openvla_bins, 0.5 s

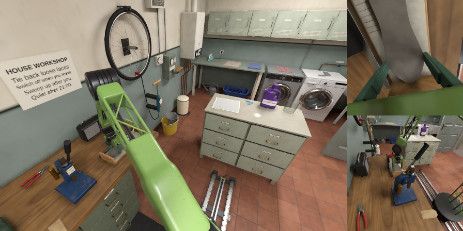R -459 275 1165, 0 83 56, 89 25 -38, 88. Camera 924, 0 -83 -56

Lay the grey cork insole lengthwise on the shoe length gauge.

128 137 134 127 128 128 245
